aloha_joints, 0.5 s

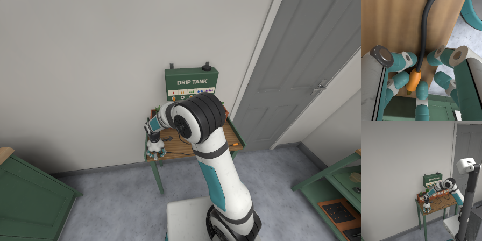R joints -32 28 110 5 43 -112, 475 271 16, -4 4 -100, -76 64 6, 34, tips 0 -24 146, 24 -8 146, 15 21 146, -14 21 147, -25 -8 147. Torso joints 580. Base. Camera 24 177 732, 72 -10 -68, -14 -99 0
[-0.550, 0.483, 1.923, 0.079, 0.754, -1.948, 0.22, 0.000, -0.024, 0.146, 0.024, -0.008, 0.146, 0.015, 0.021, 0.146, -0.014, 0.021, 0.147, -0.025, -0.008, 0.147, 0.580, 0.000, 0.000, 0.000]

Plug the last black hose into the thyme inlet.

[-0.551, 0.493, 1.926, 0.086, 0.749, -1.952, 0.12, 0.000, -0.017, 0.146, 0.016, -0.005, 0.147, 0.011, 0.015, 0.147, -0.010, 0.013, 0.146, -0.025, -0.008, 0.147, 0.580, 0.000, 0.000, 0.000]
